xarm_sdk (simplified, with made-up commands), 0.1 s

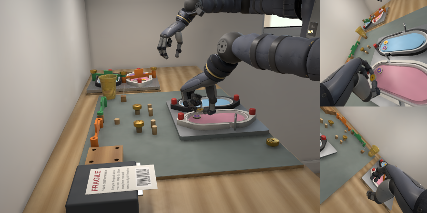R 519 -371 146, 0 0 -100, 97 26 0, 34, tips 15 22 124, 24 71 126, 6 71 125, -10 40 66, -22 39 60. L 503 94 56, 0 0 -100, -64 77 0, 10, tips 18 -29 106, 18 -63 108, 6 -44 66, -10 -41 59, -22 -41 54. Base. Camera 682 869 360, -8 -94 -33, -99 10 -3
right.set_servo_cartesian([518.8, -370.7, 145.8, 179.9, 0.0, 104.9])
right.set_gripper_position(298)
right.move_thumb(14.8, 22.2, 124.4)
right.move_index(24.1, 70.8, 125.5)
right.move_middle(6.4, 71.1, 125.0)
right.move_ring(-9.8, 40.3, 65.6)
right.move_little(-21.5, 38.9, 59.6)
left.set_servo_cartesian([503.2, 94.5, 55.8, 179.9, 0.3, -140.1])
left.set_gripper_position(87)
left.move_thumb(17.5, -28.9, 106.0)
left.move_index(17.7, -62.9, 107.9)
left.move_middle(6.2, -44.4, 66.1)
left.move_ring(-9.7, -41.3, 59.1)
left.move_little(-21.7, -40.9, 53.6)
base.move(0.0, 0.0, 0.0)

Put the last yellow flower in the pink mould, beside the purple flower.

right.set_servo_cartesian([519.0, -370.6, 145.7, 179.9, 0.0, 104.9])
right.move_thumb(15.0, 22.2, 124.0)
right.move_index(24.1, 70.9, 125.5)
right.move_middle(6.5, 71.0, 125.0)
right.move_ring(-9.8, 40.4, 65.2)
right.move_little(-21.2, 39.0, 59.1)
left.set_servo_cartesian([502.7, 94.5, 52.2, 179.9, 0.2, -140.0])
left.set_gripper_position(55)
left.move_thumb(16.7, -29.6, 105.4)
left.move_index(18.0, -58.7, 106.2)
left.move_middle(6.2, -44.5, 66.1)
left.move_ring(-9.7, -41.4, 59.0)
left.move_little(-21.4, -41.0, 53.6)
